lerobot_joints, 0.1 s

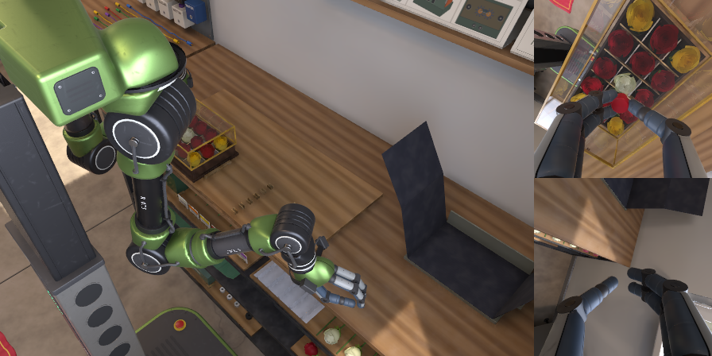R joints 58 -16 138 0 -110 0, 281 -536 247, 42 -66 -62, 33 -52 79, 13, tips 0 -15 146, 12 14 146, -12 14 147. L joints 15 -3 117 -10 -81 -163, 457 337 160, -8 -5 -100, 83 54 -9, 11, tips 0 14 143, 12 -16 146, -12 -14 145. Torso joints 780. Base. Camera -203 -835 1164, 46 53 -71, 74 -68 -3
{"right_j1.pos": 58.0, "right_j2.pos": -16.4, "right_j3.pos": 138.4, "right_j4.pos": 0.2, "right_j5.pos": -110.1, "right_j6.pos": -0.4, "right_grip.pos": 10, "right_thumb_x.pos": 0.0, "right_thumb_y.pos": -15.4, "right_thumb_z.pos": 145.7, "right_index_x.pos": 11.5, "right_index_y.pos": 14.5, "right_index_z.pos": 146.3, "right_middle_x.pos": -11.5, "right_middle_y.pos": 13.9, "right_middle_z.pos": 146.7, "left_j1.pos": 14.9, "left_j2.pos": -3.1, "left_j3.pos": 117.1, "left_j4.pos": -10.2, "left_j5.pos": -80.8, "left_j6.pos": -163.2, "left_grip.pos": 9, "left_thumb_x.pos": 0.0, "left_thumb_y.pos": 13.5, "left_thumb_z.pos": 143.0, "left_index_x.pos": 11.5, "left_index_y.pos": -16.0, "left_index_z.pos": 145.9, "left_middle_x.pos": -11.5, "left_middle_y.pos": -14.0, "left_middle_z.pos": 145.4, "t1.pos": 779.5, "forward.pos": 0.0, "left.pos": 0.0, "turn_left.pos": 0.0}

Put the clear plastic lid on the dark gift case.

{"right_j1.pos": 58.1, "right_j2.pos": -16.4, "right_j3.pos": 138.4, "right_j4.pos": 0.2, "right_j5.pos": -110.1, "right_j6.pos": -0.5, "right_grip.pos": 10, "right_thumb_x.pos": 0.0, "right_thumb_y.pos": -15.1, "right_thumb_z.pos": 145.8, "right_index_x.pos": 11.5, "right_index_y.pos": 14.2, "right_index_z.pos": 146.3, "right_middle_x.pos": -11.5, "right_middle_y.pos": 13.8, "right_middle_z.pos": 146.8, "left_j1.pos": 15.0, "left_j2.pos": -3.4, "left_j3.pos": 116.4, "left_j4.pos": -10.2, "left_j5.pos": -79.8, "left_j6.pos": -163.0, "left_grip.pos": 0, "left_thumb_x.pos": 0.0, "left_thumb_y.pos": -10.6, "left_thumb_z.pos": 129.9, "left_index_x.pos": 11.5, "left_index_y.pos": 9.8, "left_index_z.pos": 132.1, "left_middle_x.pos": -11.5, "left_middle_y.pos": 8.8, "left_middle_z.pos": 133.9, "t1.pos": 779.7, "forward.pos": 0.0, "left.pos": -0.1, "turn_left.pos": 0.0}
